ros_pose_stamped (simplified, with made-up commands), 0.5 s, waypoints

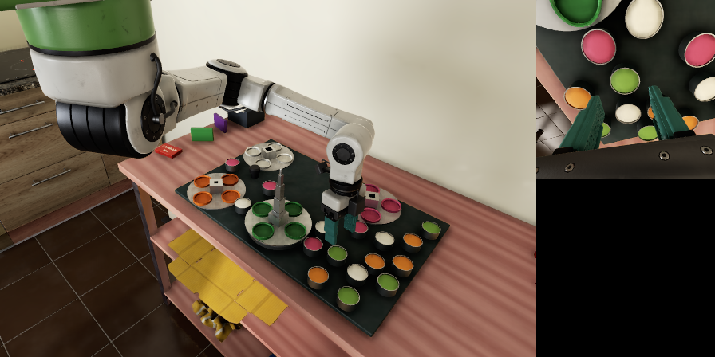R 705 -177 107, -1 -9 -100, 99 -12 0, 56. Base. Camera 165 -450 684, 58 55 -59, 70 -71 2
pose: {position: {x: 0.7053, y: -0.1773, z: 0.1068}, orientation: {x: 0.746, y: 0.664, z: -0.036, w: 0.031}}
gripper: {position: 0.0563}
base: {forward: 0.0000, left: 0.0000, turn_left: 0.000}

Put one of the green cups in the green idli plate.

pose: {position: {x: 0.7050, y: -0.1823, z: 0.0409}, orientation: {x: 0.756, y: 0.655, z: 0.001, w: 0.001}}
base: {forward: 0.0001, left: 0.0000, turn_left: 0.000}
